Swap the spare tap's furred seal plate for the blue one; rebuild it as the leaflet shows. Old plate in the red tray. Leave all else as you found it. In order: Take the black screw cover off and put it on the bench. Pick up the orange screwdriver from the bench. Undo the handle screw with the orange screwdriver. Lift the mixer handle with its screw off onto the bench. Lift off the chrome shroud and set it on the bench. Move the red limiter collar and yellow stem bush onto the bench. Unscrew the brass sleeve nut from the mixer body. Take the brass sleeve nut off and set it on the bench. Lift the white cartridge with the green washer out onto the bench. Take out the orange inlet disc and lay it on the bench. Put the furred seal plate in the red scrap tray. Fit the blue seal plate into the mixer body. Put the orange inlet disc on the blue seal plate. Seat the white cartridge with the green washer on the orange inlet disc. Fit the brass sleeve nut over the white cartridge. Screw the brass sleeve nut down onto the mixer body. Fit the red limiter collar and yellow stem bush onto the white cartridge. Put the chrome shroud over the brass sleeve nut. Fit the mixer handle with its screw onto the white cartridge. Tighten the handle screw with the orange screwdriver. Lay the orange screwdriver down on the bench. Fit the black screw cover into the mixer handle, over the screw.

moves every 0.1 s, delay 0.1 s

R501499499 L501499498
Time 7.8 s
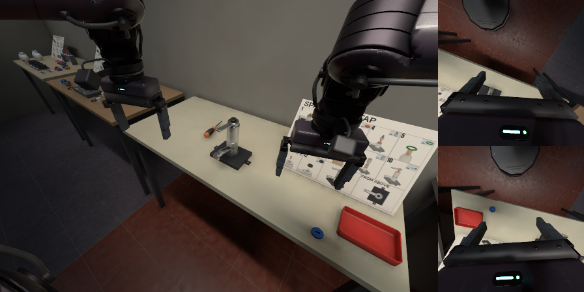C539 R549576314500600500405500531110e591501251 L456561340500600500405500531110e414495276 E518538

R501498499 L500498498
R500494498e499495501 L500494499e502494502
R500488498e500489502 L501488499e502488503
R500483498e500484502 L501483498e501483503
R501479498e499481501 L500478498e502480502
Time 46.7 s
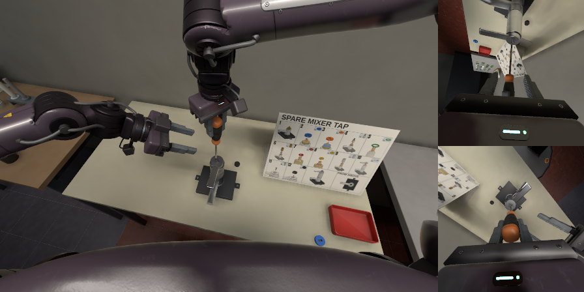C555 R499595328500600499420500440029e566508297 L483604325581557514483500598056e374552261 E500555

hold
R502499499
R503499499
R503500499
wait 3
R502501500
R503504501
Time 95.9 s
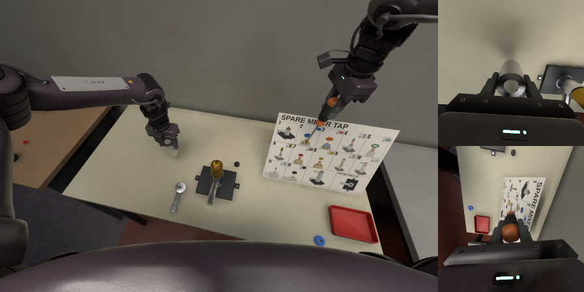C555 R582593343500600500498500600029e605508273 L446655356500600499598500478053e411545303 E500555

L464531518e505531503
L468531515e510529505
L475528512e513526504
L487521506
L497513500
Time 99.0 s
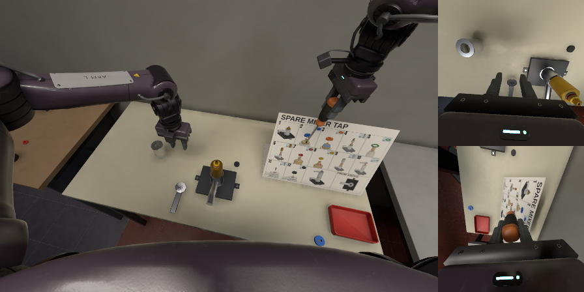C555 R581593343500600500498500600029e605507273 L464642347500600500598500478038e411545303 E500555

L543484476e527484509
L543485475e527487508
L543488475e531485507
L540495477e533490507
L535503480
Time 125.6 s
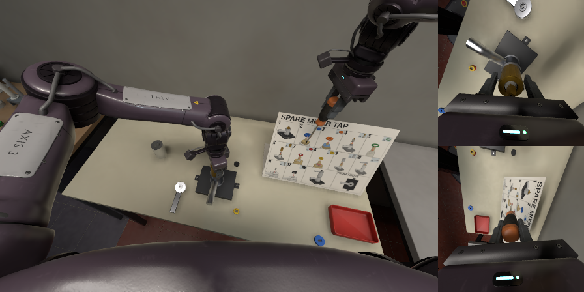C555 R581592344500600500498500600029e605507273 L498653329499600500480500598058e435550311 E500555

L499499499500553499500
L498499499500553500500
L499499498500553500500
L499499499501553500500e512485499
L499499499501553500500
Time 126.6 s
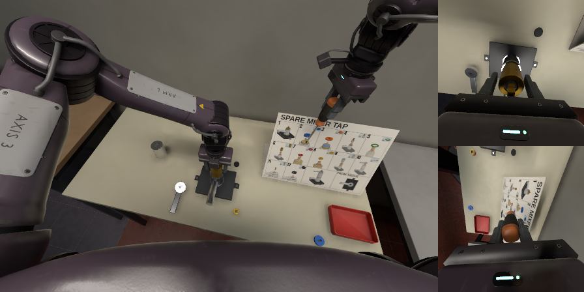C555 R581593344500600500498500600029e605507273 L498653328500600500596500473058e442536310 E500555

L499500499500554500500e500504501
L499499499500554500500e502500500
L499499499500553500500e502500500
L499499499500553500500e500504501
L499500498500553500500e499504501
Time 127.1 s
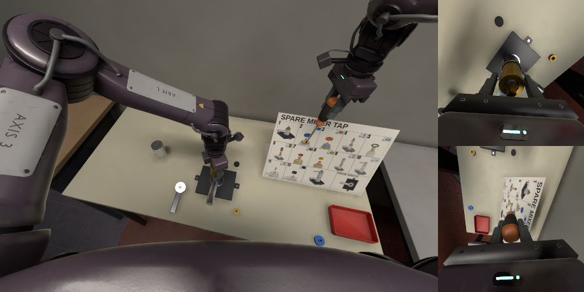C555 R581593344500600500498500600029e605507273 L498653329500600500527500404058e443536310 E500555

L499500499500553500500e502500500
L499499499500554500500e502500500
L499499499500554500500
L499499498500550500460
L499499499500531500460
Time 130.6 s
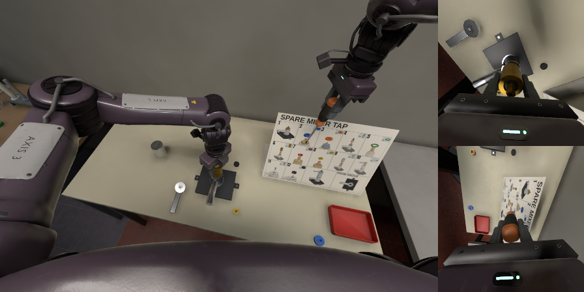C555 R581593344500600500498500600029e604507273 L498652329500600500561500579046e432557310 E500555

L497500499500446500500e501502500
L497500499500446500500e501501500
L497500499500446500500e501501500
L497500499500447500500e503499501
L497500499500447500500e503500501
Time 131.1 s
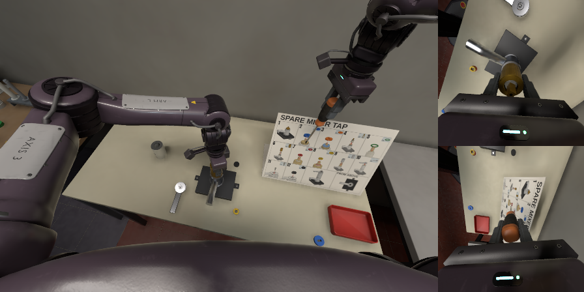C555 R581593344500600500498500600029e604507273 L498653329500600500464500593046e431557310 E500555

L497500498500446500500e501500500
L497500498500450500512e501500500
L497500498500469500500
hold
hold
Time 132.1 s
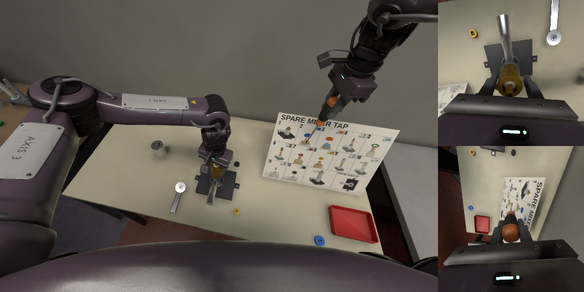C555 R581593344500600500498500600029e605507273 L498653328500600500411500547058e432557310 E500555

L500499499500552500500
L499499499500553500500
L498499499500553500500e507484501
L499499499500554499500
L499499499500554499500
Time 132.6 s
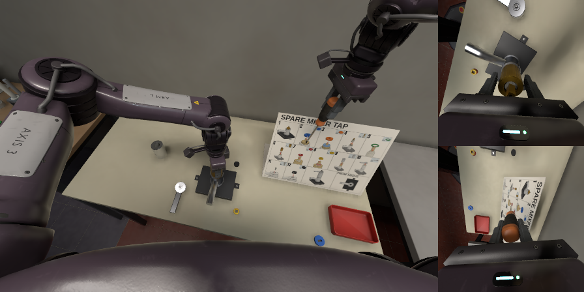C555 R581593344500600500498500600029e605507273 L498653328500600500490500600058e435549311 E500555

L499499499500553500500
L499499499501553500500e512482499
L499499498500553500500
L499499499500553500500
L499499499500553499500
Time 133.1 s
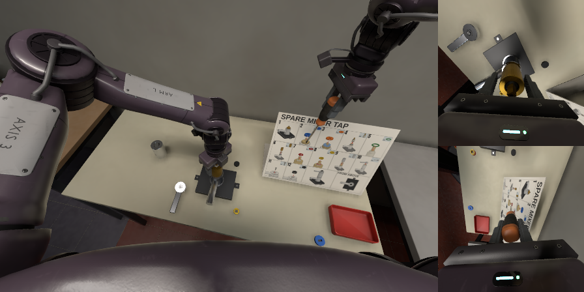C555 R581592344500600500498500600029e605507273 L498652328500600500580500560058e439540310 E500555

L499499499500553499500
L499499499500553500500e508492499
L499499499501553500500e503501501
L499500499501554500500e499504501
L499500499500554500500e500502500
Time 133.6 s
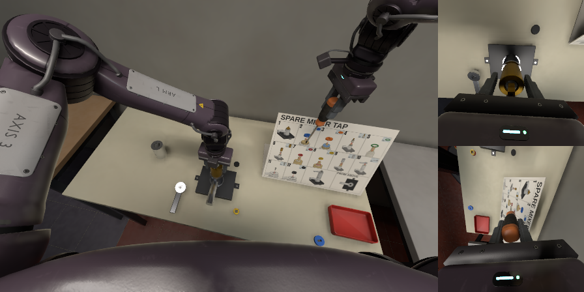C555 R581593344500600500498500600029e605507273 L498653329500600500593500463058e442536310 E500555

L499499499500553500500e501501500
L499499498500553500500e501502501
L499500498500553500500e501503501
L499500499500553500500e501501500
L499499499500554500500e501500500
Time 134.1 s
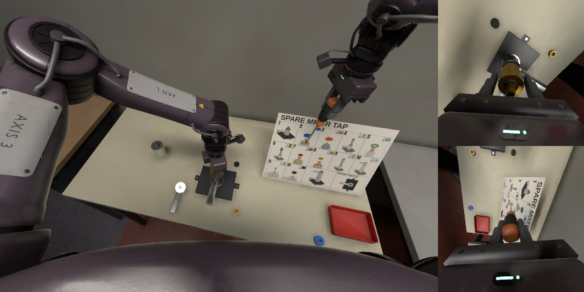C555 R581593344500600500498500600029e605507273 L498653328500600500517500401058e442536310 E500555

L499499499500554500500e501500500
L499499499500553500500e501500500
L499499499500553500500
L499499499500550500460
L499499498500531500460
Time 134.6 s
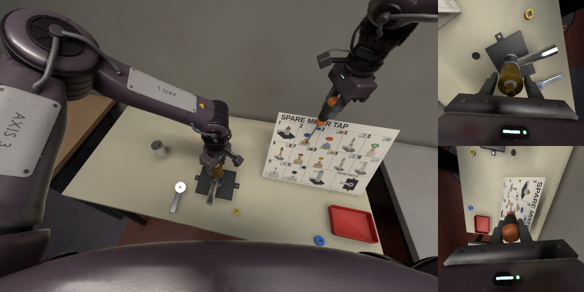C555 R581592344500600500498500600029e605507273 L498652329500600500425500434058e444534309 E500555

L499499498500510500460
L498500499500501500500
hold
L499500499500500500460
L497499498500500500490
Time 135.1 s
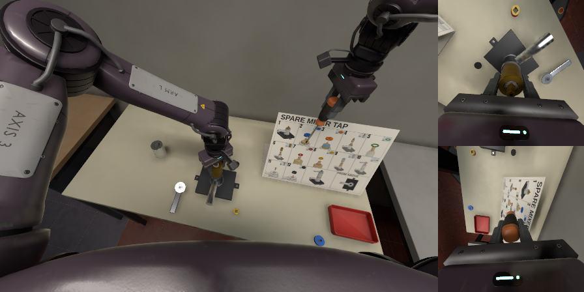C555 R581593344500600500498500600029e604507273 L498652328500600500414500448046e445532309 E500555

L497499499500500500490
L497499499500499500490
hold
hold
L497500499500500500500
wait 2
L498499499500477500500
L498499499500454500500
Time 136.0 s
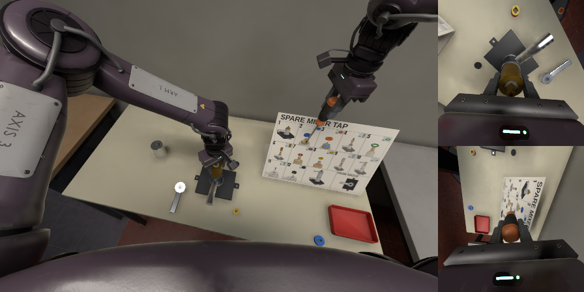C555 R581593344500600500498500600029e604507273 L498652329500600500417500445046e445532309 E500555

L497499499500447500500
L497499499500447500500
L497499499500446500500
L498499499500446500500
L498499499500446500500
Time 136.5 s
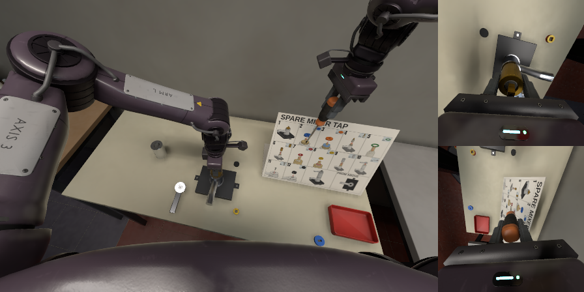C555 R581593343500600500498500600029e604507273 L498652328500600500503500400046e439540310 E500555

L498499499500446500500
L498499499500446500500
L497499499500447500500e495513500
L497499499500447500500
L497499499500446500500
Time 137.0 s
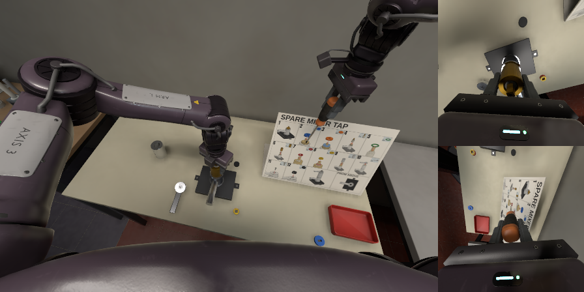C555 R581593343500600500498500600029e604507273 L498652328500600500587500450046e434549311 E500555

L497498499500446500500
L497498499500446500500
L498498499500447500500e501506500
L497498499500447500500e501500500
L497498499500446500500e503499501
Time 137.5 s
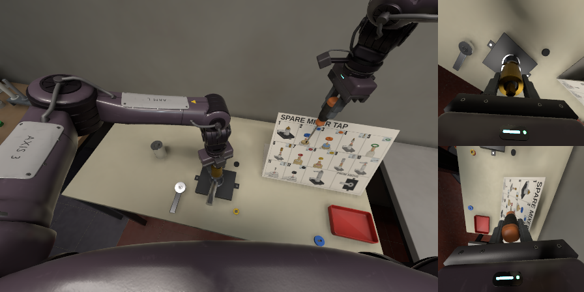C555 R581593343500600500498500600029e604507273 L498652328500600500588500548046e432556310 E500555

L497498499500446500500e500500500
L497498499500447500500e503499501
L497498499500447500500e501500500
L497498499500446500500e503499501
L498498499500446501500e503501500
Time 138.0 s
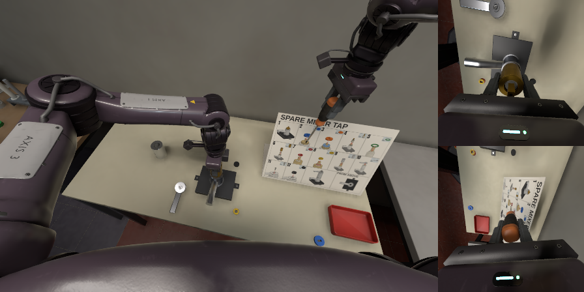C555 R581593343500600500498500600029e604507273 L498652328501600500504500600046e431556310 E500555

L498498499500447501500e505499501
L498498499500447501500e502499500
L498499499500447500500e503499501
L498498499500450500500e503498501
L498498499500469500500
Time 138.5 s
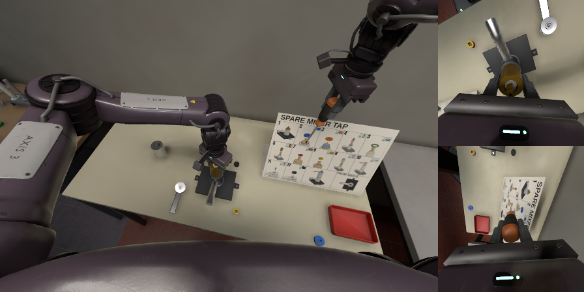C555 R581593343500600500498500600029e605507273 L498652328500600500417500556046e431556310 E500555

hold
hold
hold
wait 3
L498489499
L498480499e503483502
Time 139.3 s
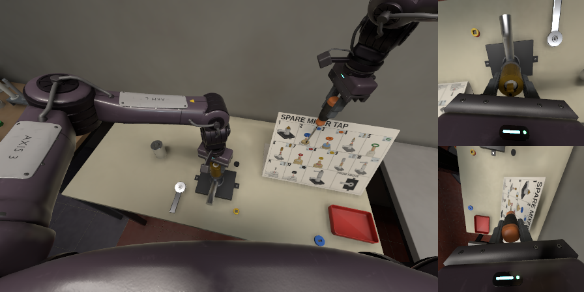C555 R581592343500600500498500600029e604507273 L498651328501600500408501540046e431556310 E500555

Re497498505 L500472499e505470501
L500468499e504465499
L500467499e503473498
L500467499500500500500e503475497
L499467499500500500500e501470495
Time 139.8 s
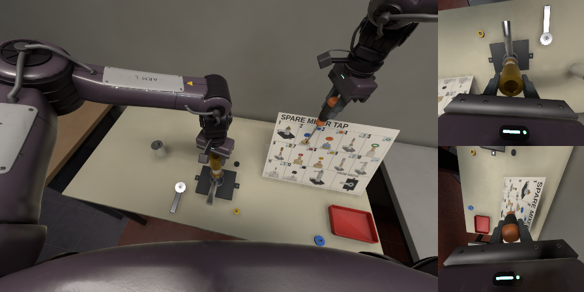C555 R581593343500600500498500600029e605507273 L498636328500600500408500540046e431542310 E500555

L497470501500503500500e500476495
L491482511500514500500e498486496
L484497522500525500500e498494498
L480512529500531500500
L479523530500533500500
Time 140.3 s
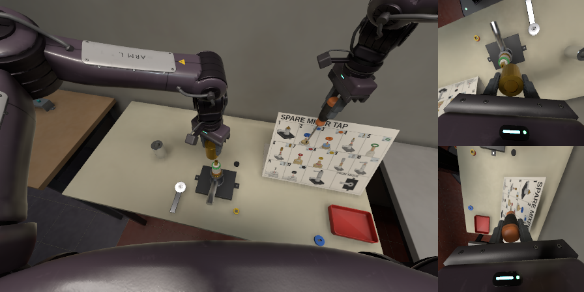C555 R581593344500600500498500600029e605507273 L494627336500600500422500563046e430532308 E500555

L480529528501534500500
L482531526501534500500
L483533523501534500500
L484536521501534500500
L486537520501534500500e511526505
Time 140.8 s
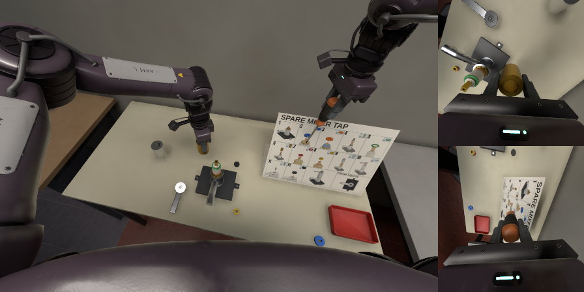C555 R581593343500600500498500600029e605507272 L484645351500600499476500597046e433537309 E500555

L487539518501534500500e509535505
L489541515500533500500e510540505
Re499501504 L491541512500533500500e512541501
L494539506501530500500e512538499
L496532502501524500500e512531497
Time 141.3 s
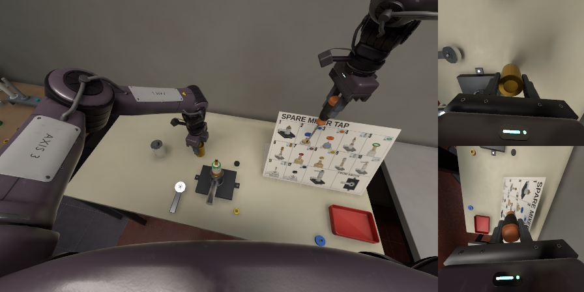C555 R581592343500600500498500600029e605508272 L479667360500600499539501592046e438555311 E500555

L498524498500514500500
L499513498
L499505498
hold
hold
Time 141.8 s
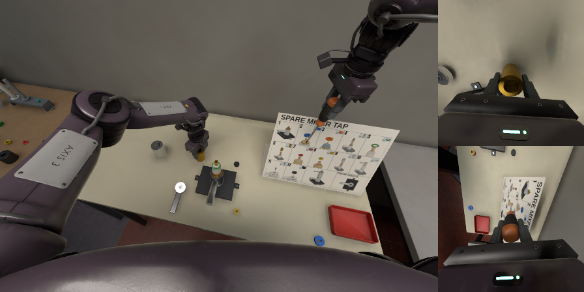C555 R581593343500600500498500600029e605508273 L478677361500600500554500584046e441565310 E500555

hold
L499501498500500500512
hold
hold
hold
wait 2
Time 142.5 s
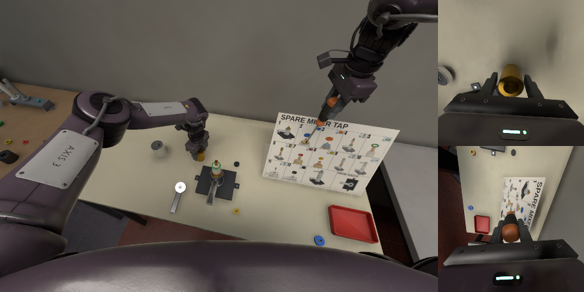C555 R581593344500600500498500600029e605508273 L478678361499600500554500584058e441565310 E500555

L499494498
L499486498
L499479499
L499476499
L500473496500504500500
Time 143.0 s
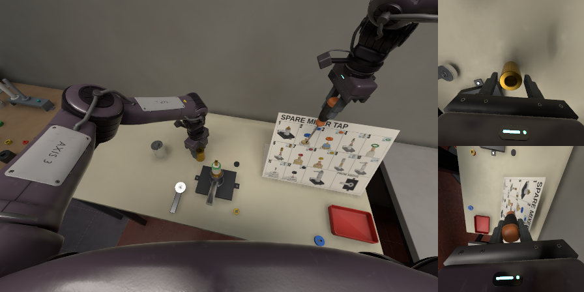C555 R581593343500600500498500600029e605508273 L478671361500600500554500584058e439562310 E500555

L503471491500511500500
L508468484500519500491
L514464476500528499500
L517462471500533500500e498466498
L518463468499534500500e503466497
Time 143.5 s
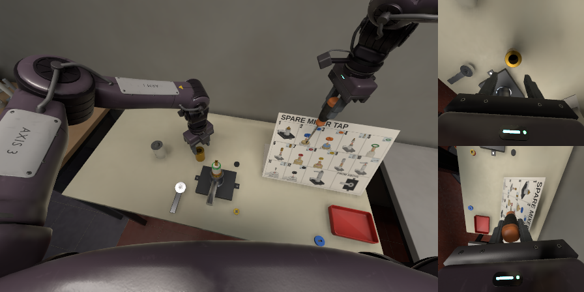C555 R581593343500600500498500600029e605508273 L483654353500600501580499560058e433549310 E500555

L520466466499534500500
L520467466500534500500
L521471465499533500500
L522477463499533500500
L517491470500526500500
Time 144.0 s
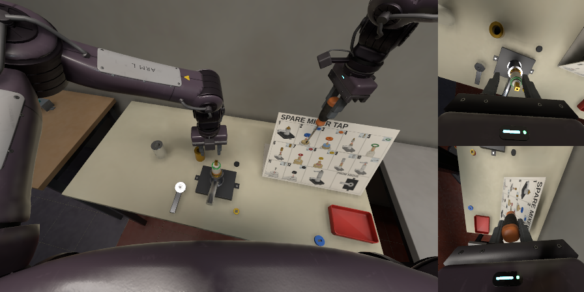C555 R581592344500600500498500600029e605508273 L495636335500600500600500500049e434531308 E500555

L509510484500515500500
L502522494499507500500
L499525498e508514505
L498525500e508513504
L499525499
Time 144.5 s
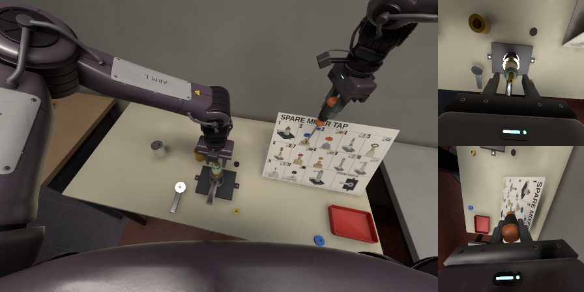C555 R581593344500600500498500600029e605508273 L498644328500600500598500478049e439532309 E500555

L499522498
L499516498
L499510498501500500460
L499504499501500500460
L499500500500500499460
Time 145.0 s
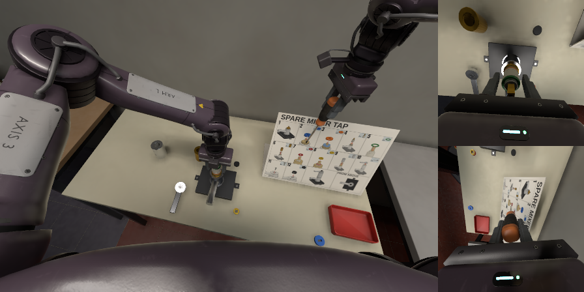C555 R581592344500600500498500600029e605507273 L498653328500600500598500478049e441538310 E500555

hold
L499499499500500500460
L499499498500500500490
L499499498500500500490
L499499498500500500490
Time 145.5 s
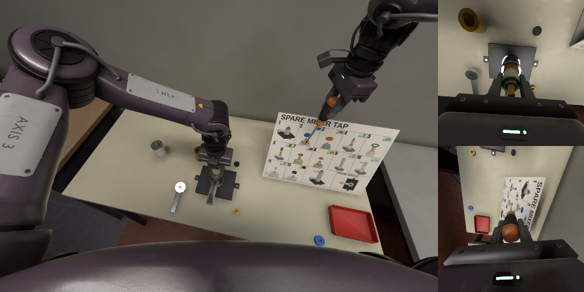C555 R581592344500600500498500600029e605507273 L498653328500600500598500478034e441539310 E500555

hold
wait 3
L499492499
L497485499
L488484501
L475489504
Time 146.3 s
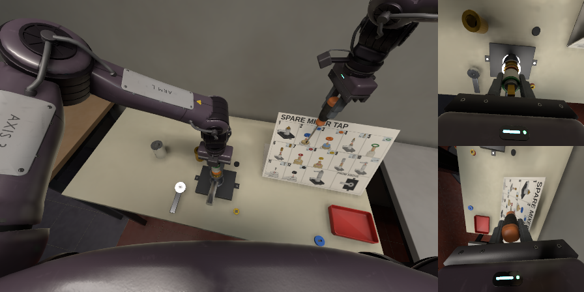C555 R581592343500600500498500600029e605507273 L498650328500600500598500478034e440537310 E500555

L463500507
L454512509500501500500
L452519510e466517496
L453521509e462525494
L453523508e465528492
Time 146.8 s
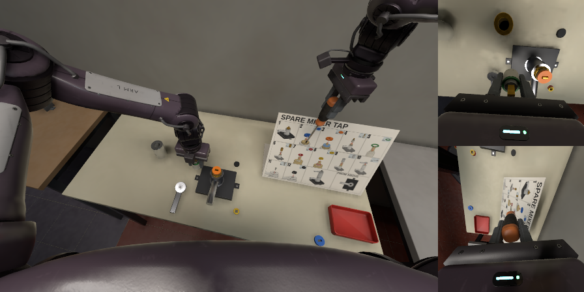C555 R581593344500600500498500600029e605508273 L476654333500600500597500477034e424538307 E500555

L455524509e471526491
L455525509e472527489
Re497501504 L456526508e477524489
L456527508e481522488
L458528508e487520491
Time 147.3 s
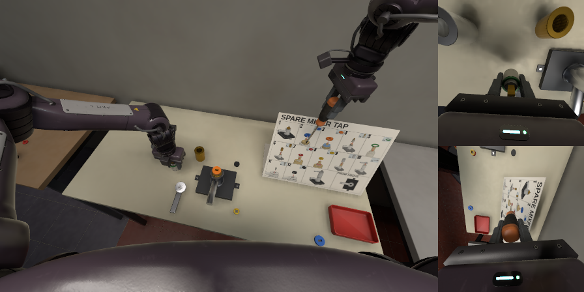C555 R581593344500600500498500600029e605508273 L451669339500600500597500477034e407552302 E500555

L464529507501501500500e494519495
L472527505e498519497
L485520502e501519499
L496512500e502515499
L500505499
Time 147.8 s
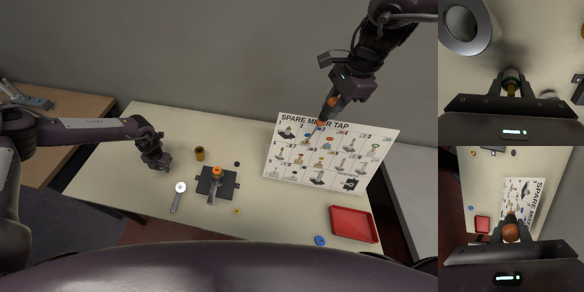C555 R582592343500600500498500600029e606508273 L437682342500600500597500476034e403562298 E500555

hold
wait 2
L500500498500500500513
hold
hold
L500500499
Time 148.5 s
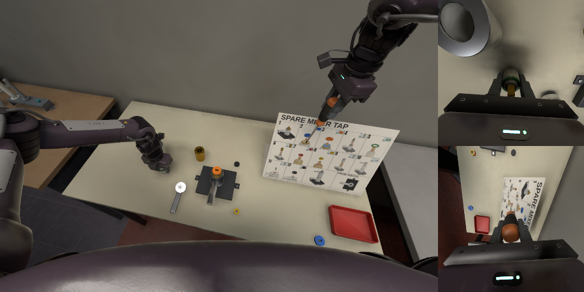C555 R582593344500600500498500600029e605508273 L437683342500600500597500476034e403564298 E500555

hold
hold
L500498499
L500491499
L499483499
L499477499
